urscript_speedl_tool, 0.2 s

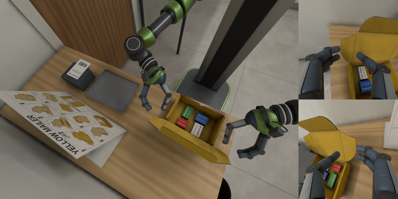R 2 500 193, 4 54 -84, -95 28 14, 40, tips 0 -29 146, 12 28 147, -12 28 147. L 258 490 44, -56 61 -56, -75 -10 65, 39, tips 0 29 145, 12 -28 146, -12 -28 147. Base. Camera 670, -4 91 41, 100 5 0

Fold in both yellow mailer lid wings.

speedl(in_tool([0.006, 0.045, 0.122, -0.18, 0.00, 0.02]), a=5) # right
rq_move(174) # right
set_thumb([0.000, 0.000, 0.000]) # right
set_index([0.000, 0.000, 0.000]) # right
set_middle([0.000, 0.000, 0.000]) # right
speedl(in_tool([0.005, -0.054, 0.127, 0.00, 0.00, 0.00]), a=5) # left
rq_move(175) # left
set_thumb([0.000, 0.000, 0.000]) # left
set_index([0.000, 0.000, 0.000]) # left
set_middle([0.000, 0.000, 0.000]) # left
set_base([0.000, 0.000, 0.00])
